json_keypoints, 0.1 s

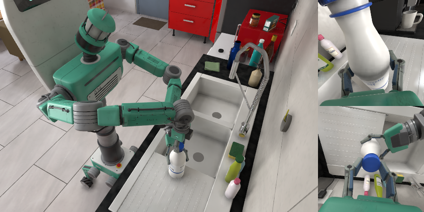R 629 -166 309, 1 0 -100, 8 100 0, 42. L 632 -172 192, 59 -74 -33, -78 -62 0, 77. Base. Camera 801 -692 1109, -32 63 -71, 89 46 0
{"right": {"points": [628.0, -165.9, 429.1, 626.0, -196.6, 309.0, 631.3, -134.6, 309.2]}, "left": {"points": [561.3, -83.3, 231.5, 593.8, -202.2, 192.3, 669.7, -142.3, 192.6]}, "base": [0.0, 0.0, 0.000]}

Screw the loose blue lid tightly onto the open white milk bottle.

{"right": {"points": [628.5, -166.2, 425.6, 615.2, -188.4, 305.5, 643.0, -143.6, 305.7]}, "left": {"points": [561.6, -83.5, 231.8, 594.4, -202.2, 192.6, 669.7, -142.6, 192.8]}, "base": [-0.1, 0.1, 0.000]}
